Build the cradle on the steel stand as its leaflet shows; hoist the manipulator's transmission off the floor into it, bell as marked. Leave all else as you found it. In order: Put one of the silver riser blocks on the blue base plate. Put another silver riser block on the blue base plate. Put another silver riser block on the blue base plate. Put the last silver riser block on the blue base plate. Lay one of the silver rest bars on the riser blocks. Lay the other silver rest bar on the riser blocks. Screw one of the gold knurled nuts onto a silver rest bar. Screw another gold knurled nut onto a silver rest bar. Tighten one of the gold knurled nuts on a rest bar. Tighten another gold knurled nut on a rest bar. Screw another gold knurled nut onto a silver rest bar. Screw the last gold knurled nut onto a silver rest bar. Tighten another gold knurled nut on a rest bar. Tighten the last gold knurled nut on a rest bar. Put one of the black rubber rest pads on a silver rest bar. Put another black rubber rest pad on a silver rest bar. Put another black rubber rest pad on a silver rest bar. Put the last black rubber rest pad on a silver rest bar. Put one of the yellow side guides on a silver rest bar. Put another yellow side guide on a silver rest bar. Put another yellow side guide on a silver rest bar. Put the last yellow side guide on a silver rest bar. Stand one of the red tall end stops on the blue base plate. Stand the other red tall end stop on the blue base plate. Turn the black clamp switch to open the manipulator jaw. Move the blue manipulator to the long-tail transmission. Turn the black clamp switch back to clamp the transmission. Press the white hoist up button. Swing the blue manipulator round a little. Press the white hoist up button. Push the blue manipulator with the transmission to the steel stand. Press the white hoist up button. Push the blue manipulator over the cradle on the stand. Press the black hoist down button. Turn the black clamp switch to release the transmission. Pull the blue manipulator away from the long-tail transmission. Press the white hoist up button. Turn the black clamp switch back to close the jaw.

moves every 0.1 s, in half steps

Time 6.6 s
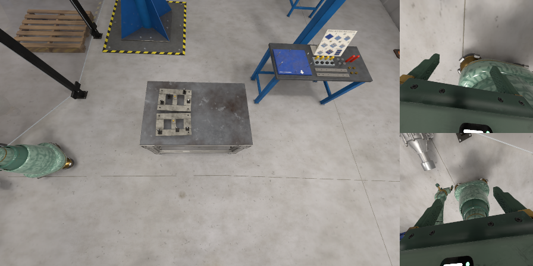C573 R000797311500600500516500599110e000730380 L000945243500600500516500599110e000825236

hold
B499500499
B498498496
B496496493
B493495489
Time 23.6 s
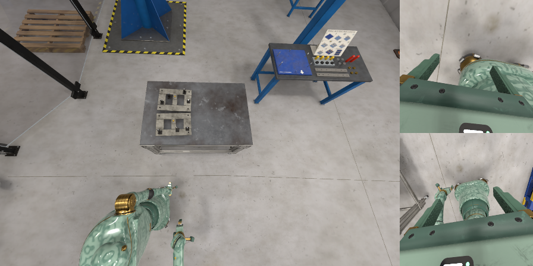C573 R480797150500600500509500400110e476730078 L435946208500600500509500400110e402825207

B527500500
B527500500
B526500500
B525500500
B525500500
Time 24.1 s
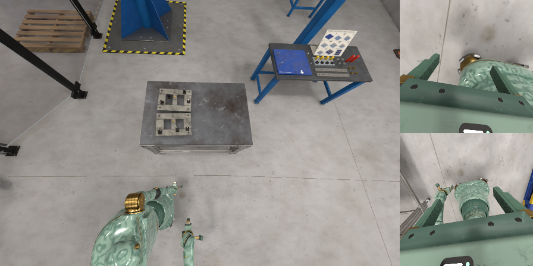C573 R494797151500600500509500400110e491730080 L449945210500600500509500400110e416825209

B525500500
B525500500
B524500500
B523500500
B523500500
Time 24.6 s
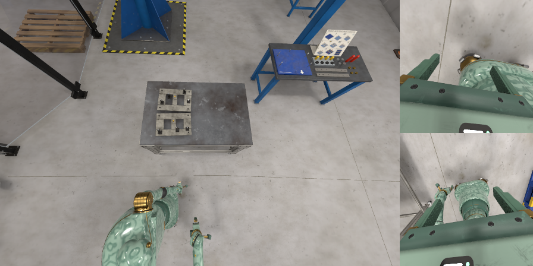C573 R508797152500600500509500400110e504730081 L463945211500600500509500400110e430825210

B522500500
B522500500
B522500500
B521500500
B520500500
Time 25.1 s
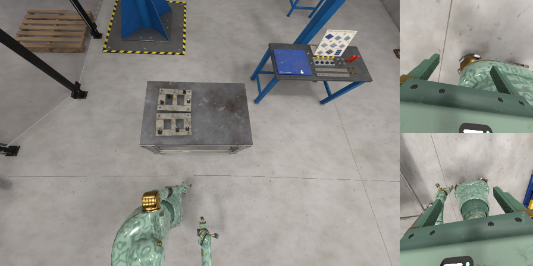C573 R520797154500600500509500400110e517730082 L475946212500600500509500400110e442825211

B520500500
B520500500
B519500500
B518500500
B517500500
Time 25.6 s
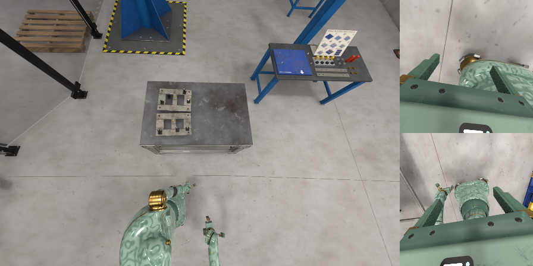C573 R530797155500600500509500400110e527730083 L485945213500600500509500400110e453825212

B517500500
B517500500
B516500500
B515500500
B514500500
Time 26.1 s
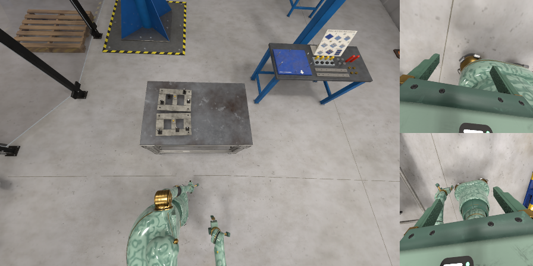C573 R539797155500600500509500400110e536730084 L494945214500600500509500400110e462825213

B514500500
B513500500
B513500500
B512500500
B511500500
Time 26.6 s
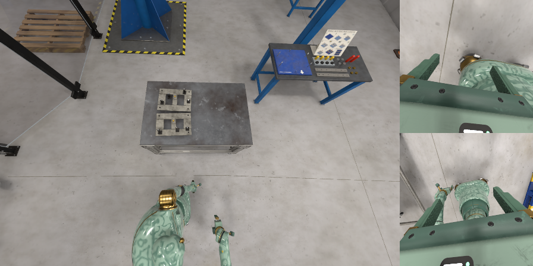C573 R546797156500600500509500400110e544730085 L501946214500600500509500400110e469825214

B511500500
B510500500
B509500500
B509500500
B509500500
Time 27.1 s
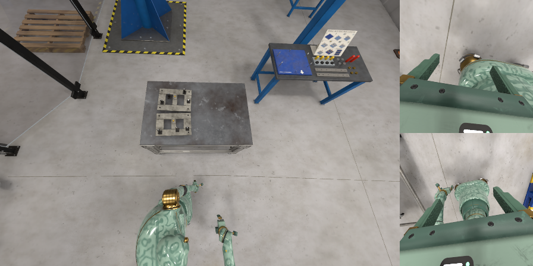C573 R552797157500600500509500400110e549730085 L507945215500600500509500400110e475825214

B507500500
B506500500
B506500500
B506500500
B505500500
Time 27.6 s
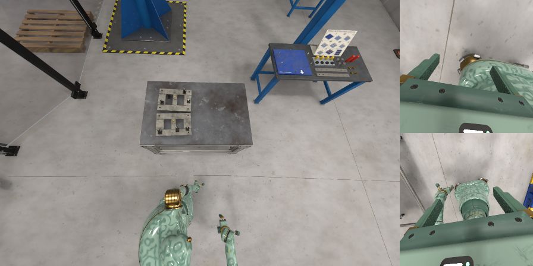C573 R555797157500600500509500400110e553730085 L510946215500600500509500400110e478825214

B504500500
B503500500
B502500500
B502500500
hold
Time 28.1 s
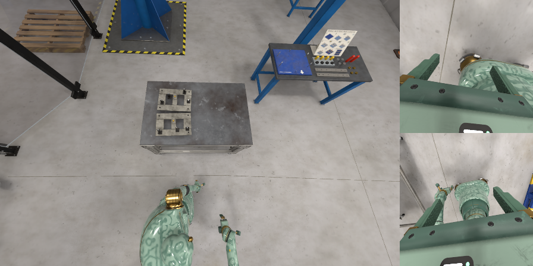C573 R556797157500600500509500400110e554730086 L511945215500600500509500400110e480825215

hold
hold
B501500500
B502500500
B502500500
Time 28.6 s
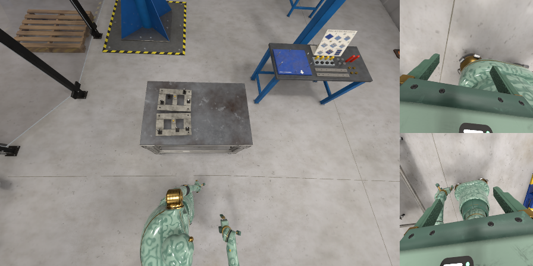C573 R557797157500600500509500400110e555730086 L512946215500600500509500400110e480825215

B503500500
B504500500
B504500501
B505500501
B506500500
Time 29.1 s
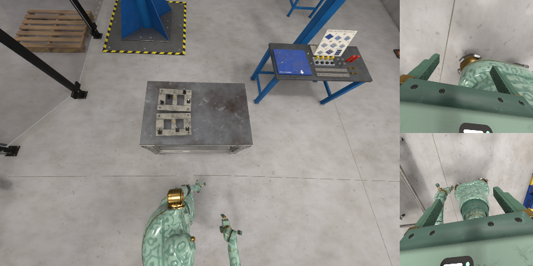C573 R559797157500600500509500400110e557730086 L514945216500600500509500400110e482825215

B506500500
B507500500
B508500500
B508500501
B509500501
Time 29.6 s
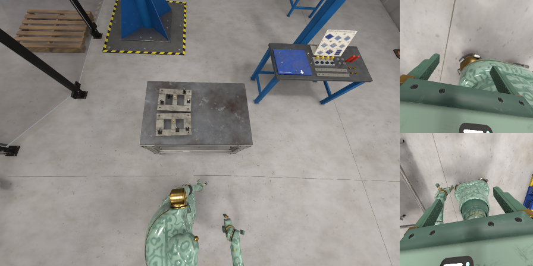C573 R564797158500600500509500400110e561730086 L518946216500600500509500400110e486825215

B510500500
B510500500
B510500501
B512500501
B512500500
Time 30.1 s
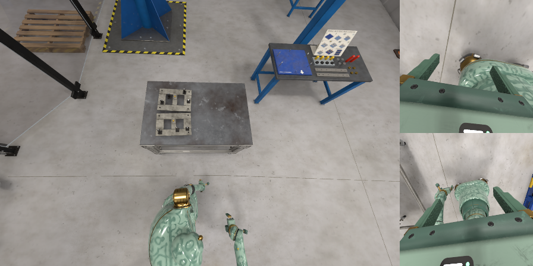C573 R570797159500600500509500400110e567730087 L524945217500600500510500400110e492825216

B513500500
B514500501
B514499501
B514499501
B515500501
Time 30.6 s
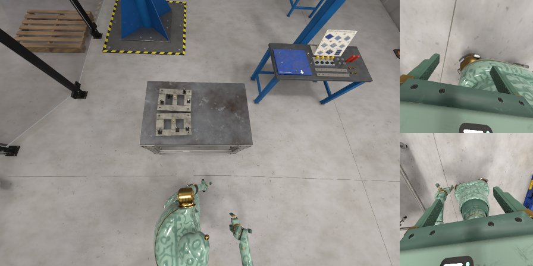C573 R577797159500600500509500400110e575730088 L532945218500600500510500400110e500825217

B516500500
B517500501
B517500501
B518500501
B518500501
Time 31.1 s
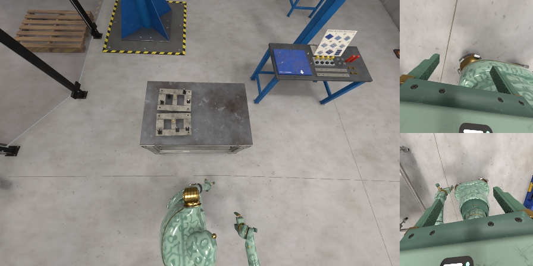C573 R587797161500600500510500400110e585730089 L541945219500600500510500401110e509825218

B518500501
B519499501
B520499501
B521500501
B521500501
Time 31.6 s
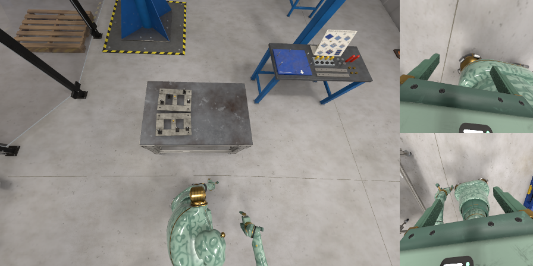C573 R598797162500600500510500401110e596730091 L552946220500600500510500401110e519825219

B522500501
B522500501
B522500501
B523499501
B523499501
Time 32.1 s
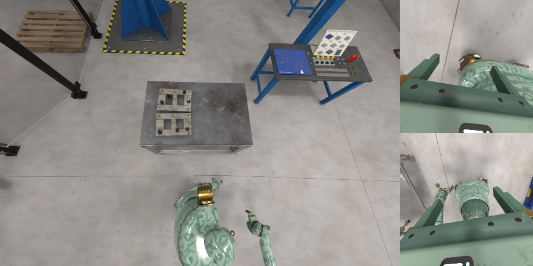C573 R610797164500600500511500401110e608730092 L564946221500600500511500401110e531825220

B524500501
B525500501
B524500501
B525500501
B526500501
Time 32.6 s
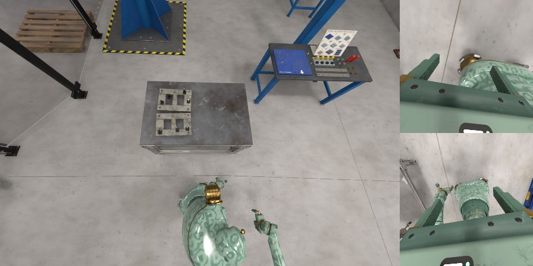C573 R624797166500600500511500401110e622730094 L578945223500600500511500401110e545825221

B526499502
B526499502
B527500501
B527500501
B528500501
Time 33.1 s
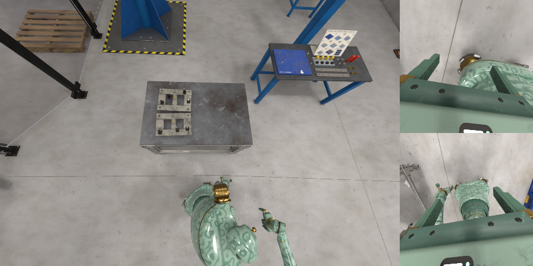C573 R639797168500600500512500401110e637730096 L592946225500600500512500401110e559825223

B527500501
B528499501
B529499502
B529500502
B529500501
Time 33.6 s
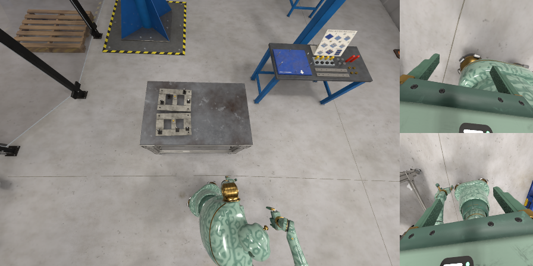C573 R655797170500600500512500401110e653730098 L608946227500600500512500401110e574825225

B529500501
B530500502
B530499502
B530499501
B530500501
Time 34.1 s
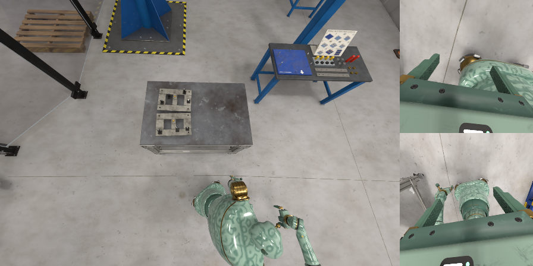C573 R671797172500600500513500401110e670730101 L624945229500600500513500401110e591825227

B530500501
B531500502
B531500502
B531499501
B531499501
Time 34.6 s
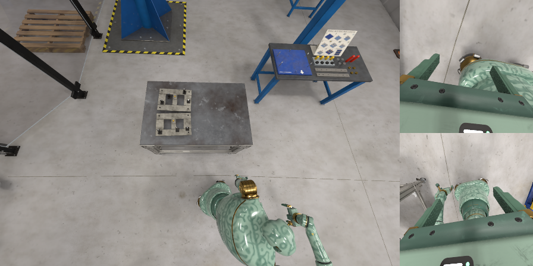C573 R688797175500600500513500401110e688730104 L641945232500600500513500401110e607825229

B532500502
B531500502
B532499501
B532499501
B532500502
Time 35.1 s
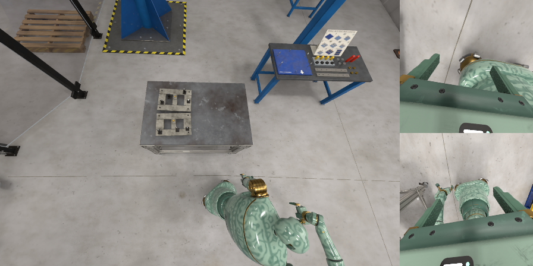C573 R706797178500600500514500401110e706730106 L658945234500600500514500401110e625825231

B532500502
B532500502
B531500501
B532499501
B532499502
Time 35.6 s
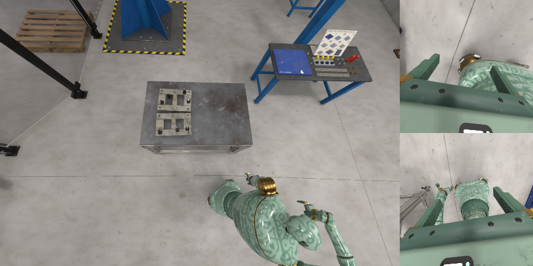C573 R723797181500600500514500401110e724730109 L675945237500600500515500401110e642825234

B532500502
B532500501
B533500501
B532500502
B531499502
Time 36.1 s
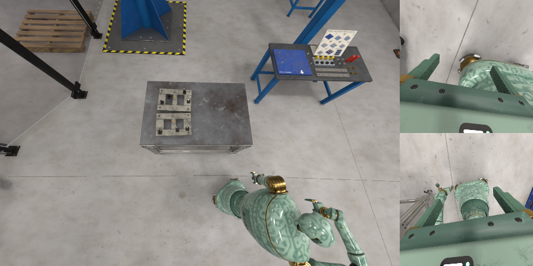C573 R741797184500600500515500401110e742730113 L692946240500600500515500401110e659825237

B532499501
B532500501
B531500502
B531500502
B532499502
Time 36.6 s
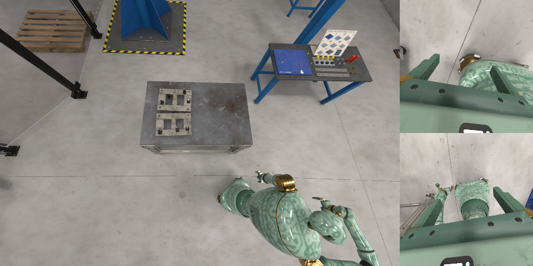C573 R758797188500600500516500401110e760730116 L709945243500600500516500401110e676825240

B531499501
B531500501
B531500502
B530500502
B530500501
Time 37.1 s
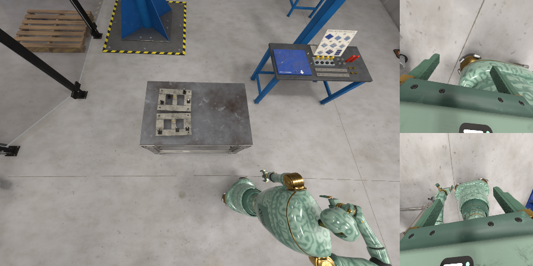C573 R775797191500600500516500401110e777730119 L726945246500600500516500401110e693825242

B530499501
B530499502
B530500502
B530500501
B529500501
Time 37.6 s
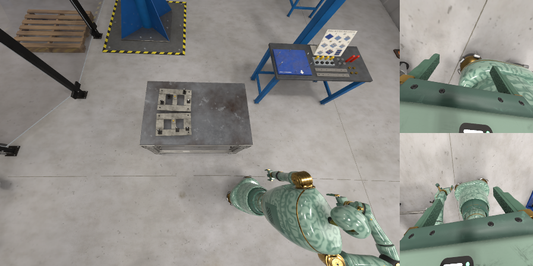C573 R792797194500600500517500401110e794730122 L742945249500600500517500401110e709825245

B529499501
B529499501
B528500502
B528500502
B528500501
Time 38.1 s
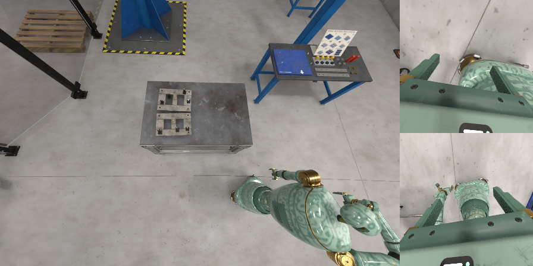C573 R807797197500600500517500402110e810730125 L758945251500600500518500402110e725825248

B527500501
B527499501
B527499501
B526500501
B526500502
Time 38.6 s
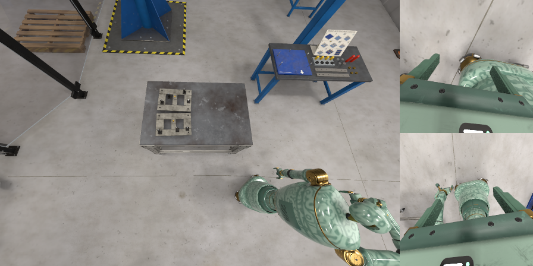C573 R822797200500600500518500402110e825730128 L772945254500600500518500402110e739825250

B525500502
B524500501
B524499501
B525499501
B524500501
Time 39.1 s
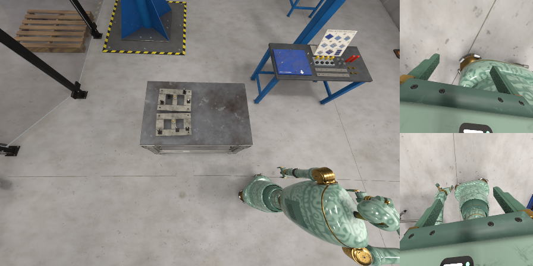C573 R836797203500600500518500402110e839730131 L785945257500600500518500402110e753825253

B523500501
B523500501
B522500501
B521500501
B521500501
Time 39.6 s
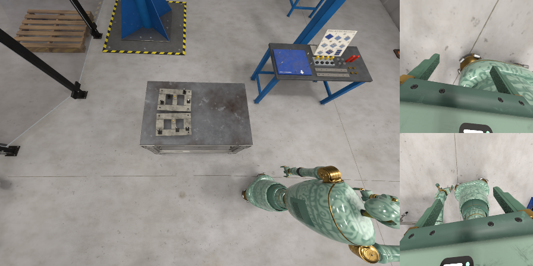C573 R848797206500600500519500402110e852730134 L797945259500600500519500402110e765825255

B520499501
B520499501
B520500501
B519500501
B518500501
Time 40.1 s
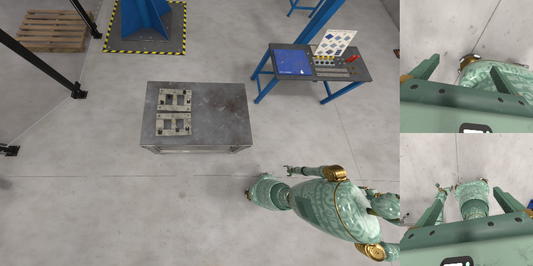C573 R859797208500600500519500402110e863730136 L808946261500600500519500402110e776825257

B518500501
B518500501
B517500501
B516500501
B515500501
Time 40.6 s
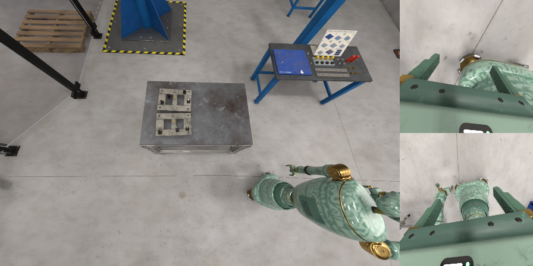C573 R868797210500600500519500402110e873730139 L817945263500600500520500402110e785825259

B515499500
B515499500
B514500501
B513500501
B512500501
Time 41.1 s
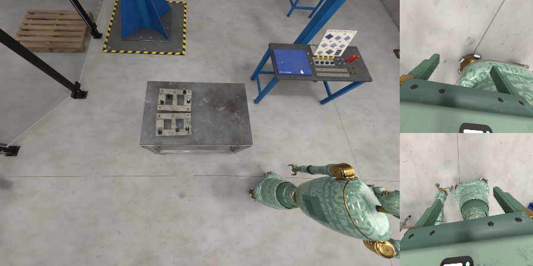C573 R875797212500600500520500402110e881730140 L824946265500600500520500402110e792825260

B512500500
B511500500
B511500501
B510500501
B509500500
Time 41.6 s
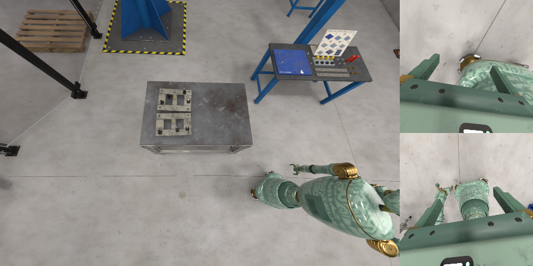C573 R881797213500600500520500402110e887730142 L830946266500600500520500402110e798825262

B509500500
B508500501
B507500501
B507500500
B506500500
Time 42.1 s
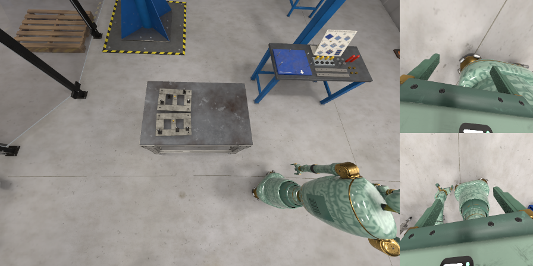C573 R885797214500600500520500402110e891730143 L834945267500600500520500402110e802825263

B505499500
B505499500
B504500500
B503500500
B503500500
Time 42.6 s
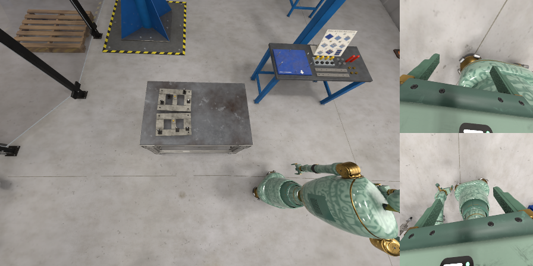C573 R888797214500600500520500402110e894730143 L836946267500600500520500402110e805825263

hold
B501500500
hold
hold
B501500501
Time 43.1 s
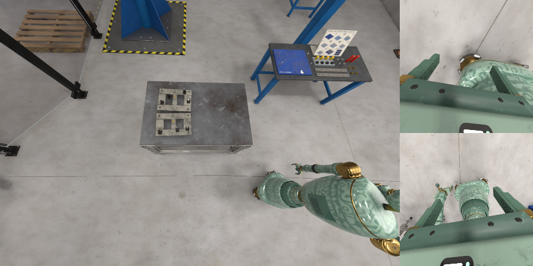C573 R888797214500600500520500402110e894730143 L837945267500600500520500402110e805825263

hold
B502500501
B503500502
B504500502
B504500502
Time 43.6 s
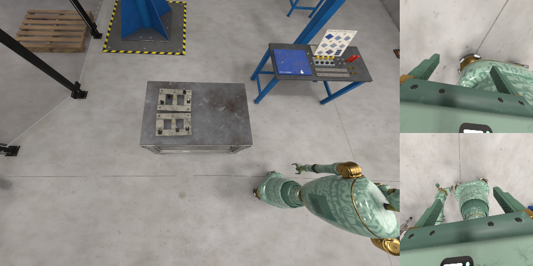C573 R890797215500600500521500402110e896730144 L838945268500600500521500402110e806825263

B504500503
B505500503
B506500503
B507500504
B507500505
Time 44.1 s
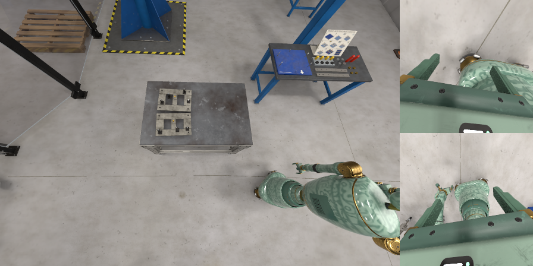C573 R892797218500600500522500402110e899730146 L840945269500600500522500402110e809825264

B507500505
B508500505
B509500505
B510500505
B511500506
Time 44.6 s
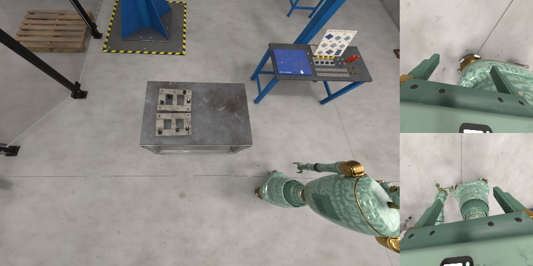C573 R897797221500600500524500403110e905730149 L843945272500600500524500403110e812825266

B511500507
B511500507
B512500507
B513499507
B513499508
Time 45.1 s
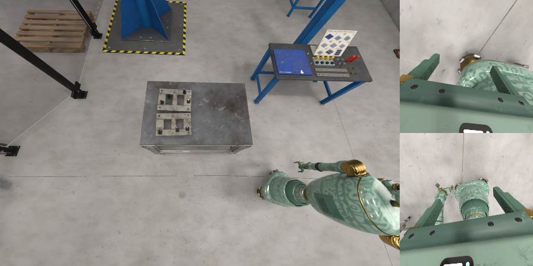C573 R903797225500600500527500404110e913730154 L848946274500600500527500404110e816825268

B514500508
B515500509
B515500509
B515500509
B516500509
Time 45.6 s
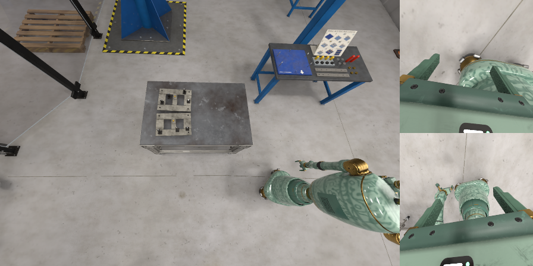C573 R910797231500600500530500405110e922730160 L853945278500600500530500405110e822825270

B517500510
B517500511
B518500511
B518500511
B519500511
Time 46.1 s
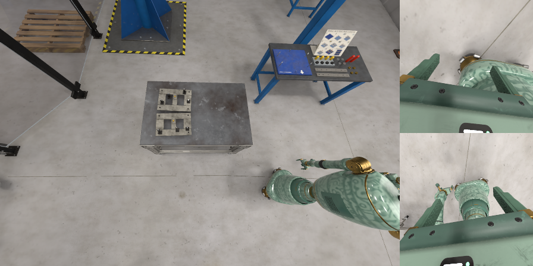C573 R918797238500600500534500406110e933730168 L859946283500600500534500406110e828825274

B520500511
B520500512
B520500512
B521499512
B521499513
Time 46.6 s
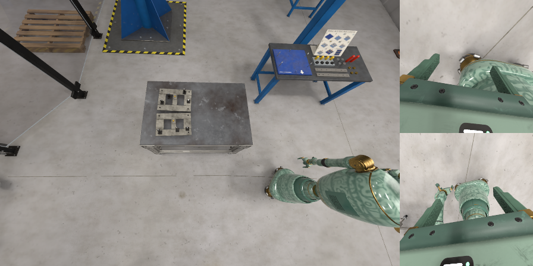C573 R927797246500600500538500408110e945730177 L866945289500600500539500408110e836825278

B522500513
B522500513
B523500514
B523500514
B523500514
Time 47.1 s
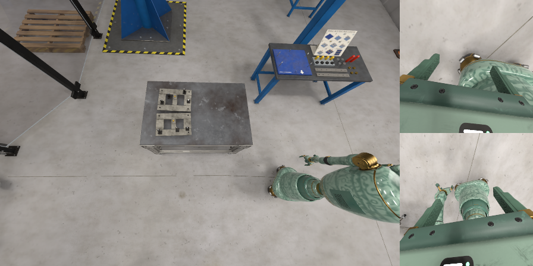C573 R936797257500600500543500410110e958730188 L874946295500600500543500410110e844825283

B524500514
B525500514
B525500515
B525500515
B526500515
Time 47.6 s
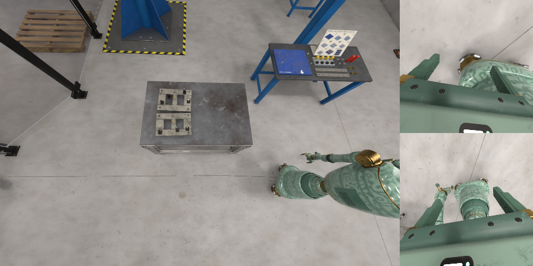C573 R946797268500600500548500412110e972730201 L881945303500600500548500413110e852825289

B526500516
B526500516
B527500516
B528500516
B528500516
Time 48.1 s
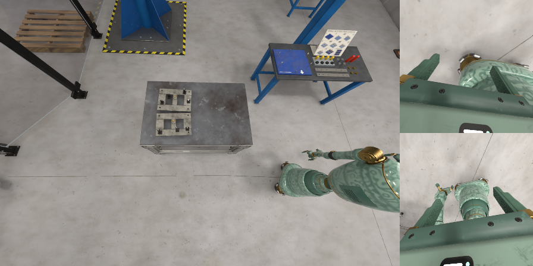C573 R956797281500600500554500416110e986730215 L889945313500600500554500416110e861825297

B528500517
B528500517
B528500517
B528500517
B529500517
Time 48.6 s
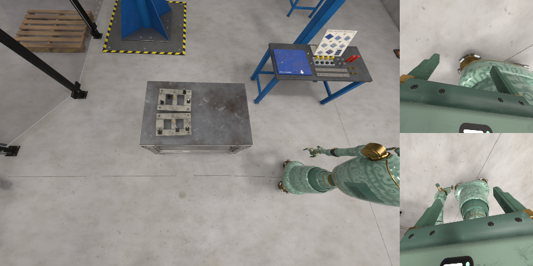C573 R965797296500600500559500419110e999730232 L897945322500600500559500419110e869825305

B530500517
B530500517
B529500518
B530500518
B530500518
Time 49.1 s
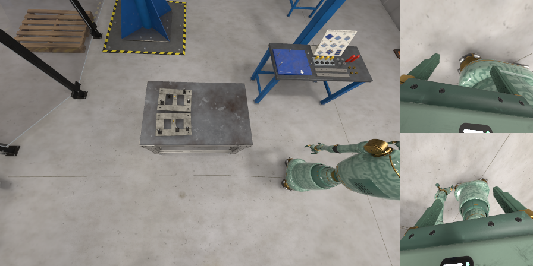C573 R974797312500600501564500424110e999730250 L904945334500600500565500424110e878825314

B530500518
B530500518
B531500518
B531500518
B532500519
